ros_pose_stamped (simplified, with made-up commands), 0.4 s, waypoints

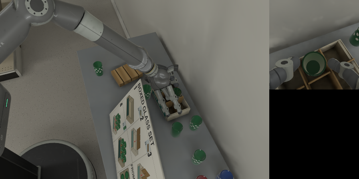R 813 163 90, 61 -20 -77, -30 -95 1, 51, tips 0 -38 176, 30 123 159, 0 36 178, -30 122 159. Camera 538 -346 964, 9 53 -84, 98 -18 -2
pose: {position: {x: 0.8127, y: 0.1631, z: 0.0896}, orientation: {x: 0.929, y: -0.141, z: 0.338, w: 0.054}}
gripper: {position: 0.0510}
thumb: {thumb_x: 0.0000, thumb_y: -0.0383, thumb_z: 0.1756}
index: {index_x: 0.0303, index_y: 0.1225, index_z: 0.1587}
middle: {middle_x: 0.0000, middle_y: 0.0360, middle_z: 0.1783}
ring: {ring_x: -0.0303, ring_y: 0.1224, ring_z: 0.1588}

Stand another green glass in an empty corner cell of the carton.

pose: {position: {x: 0.8185, y: 0.1273, z: 0.1364}, orientation: {x: 0.919, y: -0.205, z: 0.328, w: 0.074}}
gripper: {position: 0.0570}
thumb: {thumb_x: 0.0000, thumb_y: -0.0413, thumb_z: 0.1756}
index: {index_x: 0.0303, index_y: 0.1241, index_z: 0.1567}
middle: {middle_x: 0.0000, middle_y: 0.0390, middle_z: 0.1783}
ring: {ring_x: -0.0303, ring_y: 0.1247, ring_z: 0.1565}
